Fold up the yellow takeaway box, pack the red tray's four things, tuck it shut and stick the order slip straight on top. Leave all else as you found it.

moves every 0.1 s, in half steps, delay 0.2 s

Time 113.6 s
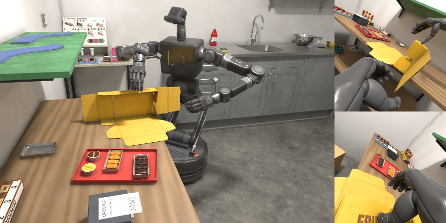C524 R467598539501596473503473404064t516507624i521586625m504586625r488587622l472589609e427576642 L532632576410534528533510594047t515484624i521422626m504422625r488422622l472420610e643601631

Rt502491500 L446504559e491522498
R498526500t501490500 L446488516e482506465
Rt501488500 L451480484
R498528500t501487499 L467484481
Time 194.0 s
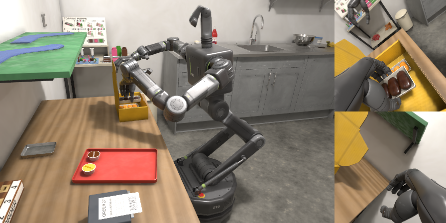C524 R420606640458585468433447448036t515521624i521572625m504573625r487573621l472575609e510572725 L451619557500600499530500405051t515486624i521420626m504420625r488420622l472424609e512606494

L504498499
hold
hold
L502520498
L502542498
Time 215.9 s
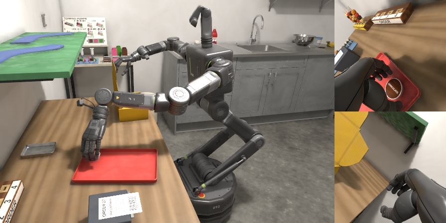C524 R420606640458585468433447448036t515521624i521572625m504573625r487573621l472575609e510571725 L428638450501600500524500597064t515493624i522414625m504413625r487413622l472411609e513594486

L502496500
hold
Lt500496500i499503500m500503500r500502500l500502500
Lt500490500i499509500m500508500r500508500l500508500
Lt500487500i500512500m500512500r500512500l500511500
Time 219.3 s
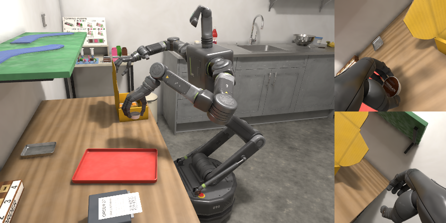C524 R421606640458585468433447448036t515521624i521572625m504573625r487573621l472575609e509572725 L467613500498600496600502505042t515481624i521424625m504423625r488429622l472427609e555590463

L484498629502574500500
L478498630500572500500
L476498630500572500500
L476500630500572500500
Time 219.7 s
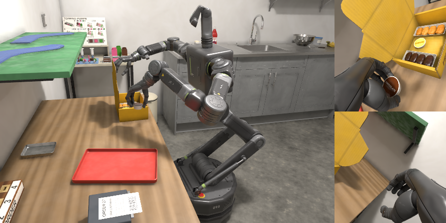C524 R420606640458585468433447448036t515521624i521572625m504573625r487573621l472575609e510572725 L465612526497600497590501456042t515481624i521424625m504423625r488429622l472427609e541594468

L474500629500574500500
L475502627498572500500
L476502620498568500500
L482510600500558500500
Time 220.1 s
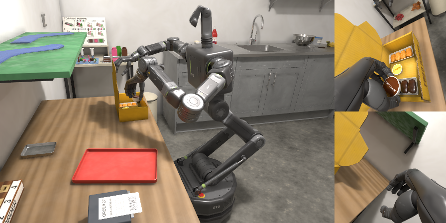C524 R420606640458585468433447448036t515521624i521572625m504573625r487573621l472575609e510572725 L460613552496600497557500418042t515481624i521424625m504423625r488429622l472427609e521597480

L488528566500540500500
L495536534500520502500
L500524510500508502500
hold
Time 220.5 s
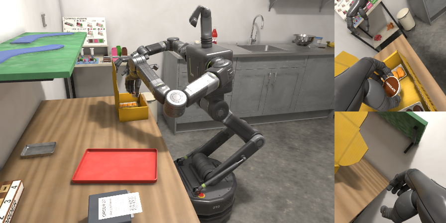C524 R420606640458585468433447448036t515521624i521572625m504573625r487573621l472575609e509572725 L457617567496600498530499405042t515481624i521424625m504423625r488429622l472427609e511599491

hold
hold
L502516500e505504497
L502536498e509514496
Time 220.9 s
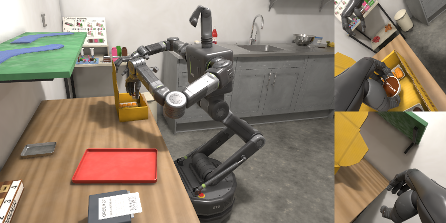C524 R420606640458585468433447448036t515521624i521572625m504573625r487573621l472575609e509572725 L456618567495600498529500404042t515481624i521424625m504423625r488429622l472427609e511600491

L503550497e514524497
L502554498e514528499
L502554500
L502554500
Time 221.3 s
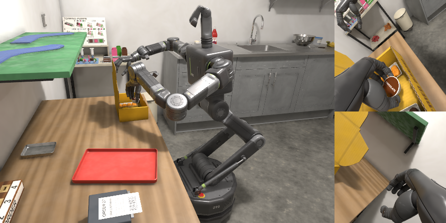C524 R420606640458585468433447448036t515521624i521572625m504573625r487573621l472575609e509572725 L456627567495600498529500404042t515481624i521424625m504423625r488429622l472427609e513604491

L504544499
L502534498
L502518498
L502506500
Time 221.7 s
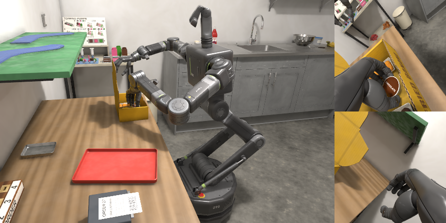C524 R420606640458585468433447448036t515521624i521572625m504573625r487573621l472575609e509572725 L456637567495600498529500404042t515481624i521424625m504423625r488429622l472427609e515608491

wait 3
Lt500498500i500502500m500501500
L502496498t500499500i500501500m500501500
L502492498t500501500i500499500m500499500r500499500l500499500
L502488498t500502500i500498500m500498500r500498500l500498500
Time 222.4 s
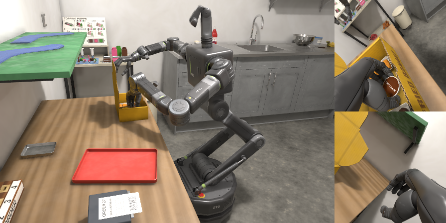C524 R420606640458585468433447448036t515521624i521572625m504573625r487573621l472575609e509572725 L456638567495600498529500404043t515482624i521424625m504423625r488429622l472427609e516609491

L502484500t500502500i500497500m500497500r500497500l500497500
L502478500t500503500i500497500m500497500r500496500l500496500
L502460500
L503436497t500503500r500493500l500494500
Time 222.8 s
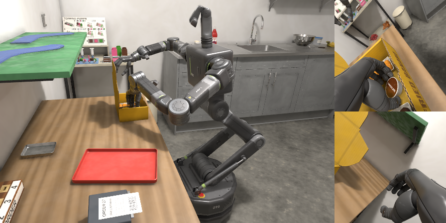C524 R420606640458585468433447448036t515521624i521572625m504573625r487573621l472575609e509572725 L456635567495600498529500404048t515484624i521421625m504420625r488426622l472424610e515608491

L505410497500498500500l500495500
L510398488502494502500
L525412455506482507500
L543438419511470512500
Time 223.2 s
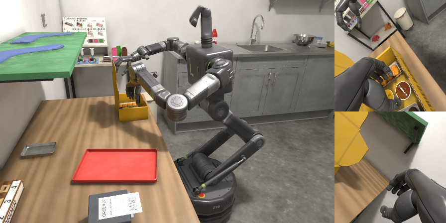C524 R420606640458585468433447448036t515521624i521572625m504573625r487573621l472575609e509572725 L457620567495600499531500405052t515486624i521420625m504419625r487420622l472418610e512600490

L556464395514460515500
L559474390514458517500e632498411
L556480395512460518500
L551482407512464516500
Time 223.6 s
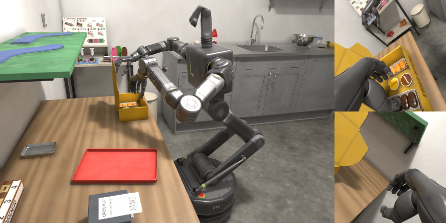C524 R420606639458585468433447448036t515521624i521572625m504573625r487573621l472575609e509572725 L466610549484599504552512416052t515487624i521420625m504419625r487419622l472418610e531599474

L543486427510470510500
L534488441508476508500
L519492465503486505500
hold
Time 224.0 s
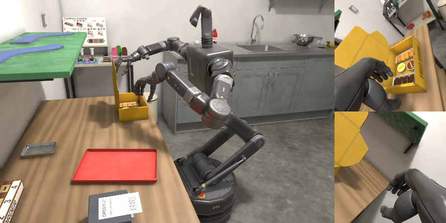C524 R421606640458585468433447448036t515521624i521572625m504573625r487573621l472575609e510572725 L474607533474596507568523430052t515487624i521420625m504419625r487419622l472418610e555596464

hold
L500500500
hold
B496499498
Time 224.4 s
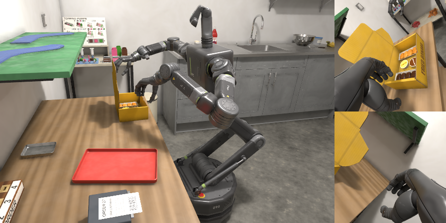C524 R420606640458585468433447448036t515521624i521572625m504573625r487573621l472575609e510572725 L475607531473596507569524432052t515487624i521420625m504419625r487419622l472418610e557596463

B485496493
B470491486
B457487480
B449485476
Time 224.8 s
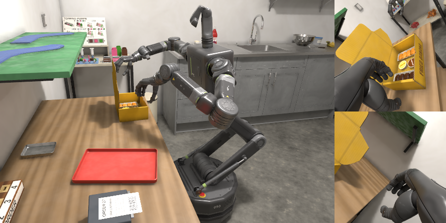C524 R425607645458585469431447450036t515521624i521572625m504573625r487573621l472575609e517571730 L477608536474596508568524430052t515487624i521420625m504419625r487419622l472418610e560595467

B446485474
B452486477
B462489482
B478494490
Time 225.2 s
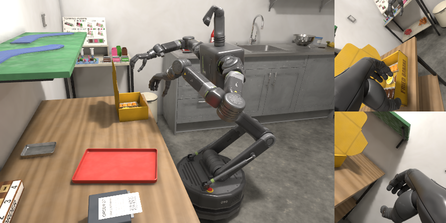C524 R450606669455584471429446455036t515521624i521572625m504573625r487573621l472575609e546571745 L494607556473596509562524426052t515487624i521420625m504419625r487419622l472418610e569595480

hold
hold
hold
hold
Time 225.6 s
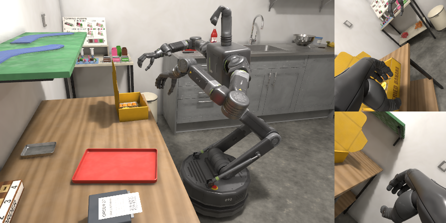C524 R455606673455585472428447456036t515521624i521572625m504573625r487573621l472575609e552572749 L497607559474596509561524425052t515487624i521420625m504419625r487419622l472418610e572596483

hold
hold
hold
hold
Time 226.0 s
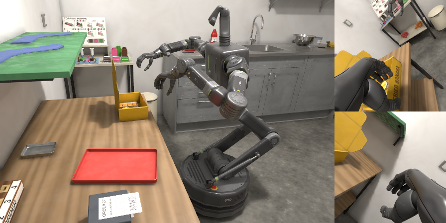C524 R455606673454585472428447456036t515521624i521572625m504573625r487573621l472575609e553572749 L497607560474596509561524425052t515487624i521420625m504419625r487419622l472418610e572596483

R480490476490500490500 L482494467515488495500t500497500i500502500m500502500r500502500
R462480451477500481500 L465490436532476489500t500494500i500505500m500505500r500505500l500504500
R445472428469500472500 L450486407546464486500r500505500
R439470419466500467500 L444488398552460484500t500495500i500505500m500505500r500505500
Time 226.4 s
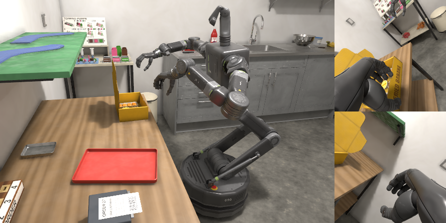C524 R452604669460585466424448460036t515521624i521572625m504573625r487573621l472575609e547576747 L494606554476596517568529432048t515484624i521422625m504421625r488421622l472419610e576595482

R435468412462500466500 L440486390555456481500t500499500i500501500m501500500r500504500l500504500
R435468412461500464500 L441486392555456481500t500495500i500503500m500501500
R433466413459502464500 L441482394555456481500t500501500i500501500
R433466413459502464500e408528420 L439478401553456482500t500497500i500503500m500502500
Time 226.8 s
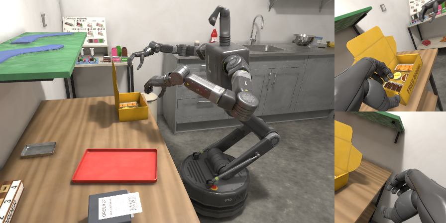C524 R440599652480581445413459471036t515521624i521572625m504573625r487573621l472575609e527589737 L482603535479587544586538467040t515480624i521426625m504424625r488427622l472424610e583595481

R435470412460502466500 L433470413553456482500t500501500i500501500m500502500
R435470412462500466500 L429462420553456482500t500497500i500502500m500501500
R437474412462500466500 L423456429556456483500t500501500i500499500m500501500
R443478412464502467500 L420454438554456484500e447494510
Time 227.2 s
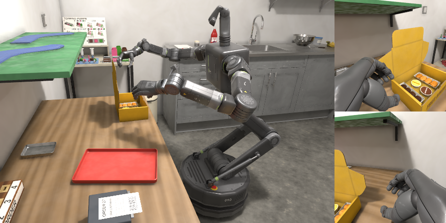C524 R427592633498566425405475481036t515521624i521572625m504573625r487573621l472575609e509594720 L469597517473569567595530507036t515479624i521428625m504426625r488427622l472425610e579597482

R455490412470502474500 L417464461547460483500t500501500
R469500415477502481500 L421476487542466486500
R485512425485502489500 L437500522527478492500
R499520441 L458516540
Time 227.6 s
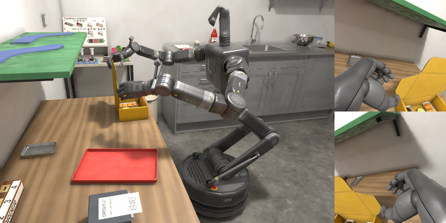C524 R417589615510547412402491484036t515521624i521572625m504573625r487573621l472575609e499596702 L452590509460547578591511540037t515479624i521427625m504427625r488427622l472425610e568596485

R505514466 L482514537
R506504488
hold
L502498502
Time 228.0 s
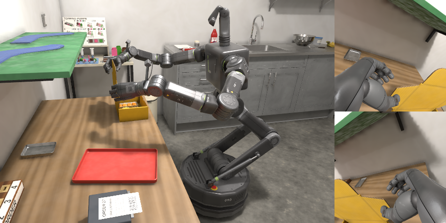C524 R417592606510545411401492485036t515521624i521572625m504573625r487573621l472575609e497598697 L446592514457544579589508544037t515479624i521427625m504427625r488427622l472425610e564598487

hold
hold
hold
R503498503 L501496504
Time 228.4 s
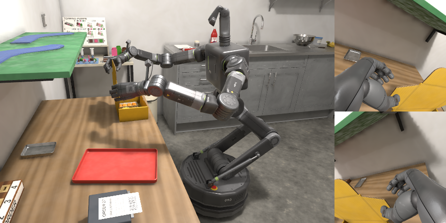C524 R417592606510545411401492485036t515521624i521572625m504573625r487573621l472575609e497598697 L446593514457544579589508544037t515479624i521427625m504427625r488427622l472425610e564598487

L501496506
R501498504
hold
hold
hold
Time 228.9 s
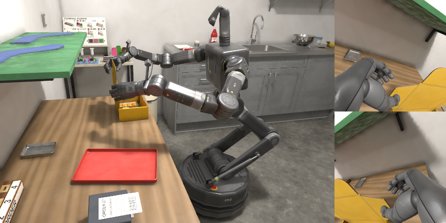C524 R417593607509545411401492485036t515521624i521572625m504573625r487573621l472575609e497598697 L446592515457544579589508544037t515479624i521427625m504427625r488427622l472425610e564598487

Le495508505
Le487526515
Le481542525
Le476550530
Le473550535
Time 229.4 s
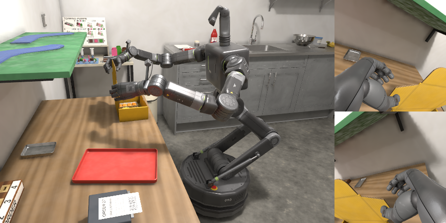C524 R417592607509545411401492485036t515521624i521572625m504573625r487573621l472575609e497598697 L446592515457545579589508544037t515479624i521427625m504427625r488427622l472425610e562602489

Le470548540
R502496502 Le467546544
Le463544547
Le462540550
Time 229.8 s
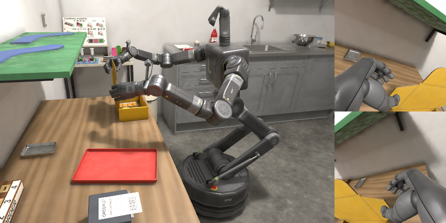C524 R417592607509545411401492485036t515521624i521572625m504573625r487573621l472575609e497598697 L446592515457544579589508544037t515479624i521427625m504427625r488427622l472425610e557612497

Le459536554
Le457530557
Le470518540
hold
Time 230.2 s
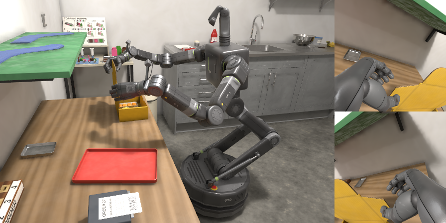C524 R417593607510545411401492485036t515521624i521572625m504573625r487573621l472575609e497598697 L446593515457544579589508544037t515479624i521427625m504427625r488427622l472425610e550620507

hold
L502496500
hold
hold
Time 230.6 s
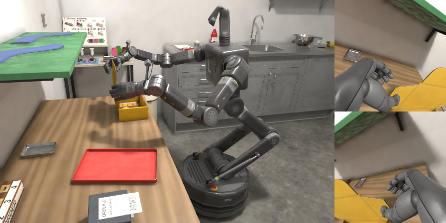C524 R417592607510545411401492485036t515521624i521572625m504573625r487573621l472575609e497598697 L446593515457545579589508544037t515479624i521427625m504427625r488427622l472425610e548621509

R504504489t500504500i500496500m500496500r500496500l500495500 L496502511t500495500i500505500m500505500r500506500l500504500
R507508478500502498500 L491508523
R509514467i500496500m500496500r500495500l500495500e495500487 L486516530i500505500m500505500r500506500l500504500
R509514465500502500500t500503500i500496500m500496500r500496500l500495500 L485518532t500496500i500505500m500505500r500506500l500505500
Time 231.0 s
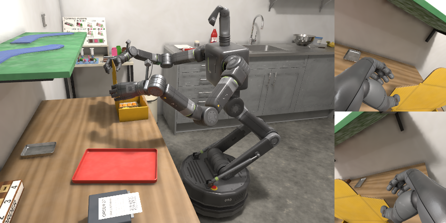C524 R417593605510545411401492485033t515523624i521570625m504571625r487571621l472573609e497599696 L445593516457545579589508544032t515477624i521430626m504429625r488430622l472427610e548621510

R506518462t500503500i500496500m500496500r500496500l500495500 L484518536t500496500i500505500m500505500r500506500l500505500
R506518462t500503500i500496500m500496500r500496500l500495500 L484516536t500496500i500506500m500505500r500506500l500505500
R504512474t500503500i500496500m500496500r500496500l500494500 L489510525t500496500i500506500m500505500r500506500l500506500
R504502491t499504500i500496500m500496500r500496500l500494500 L496502511t500496500i500506500m500505500r500506500l500506500
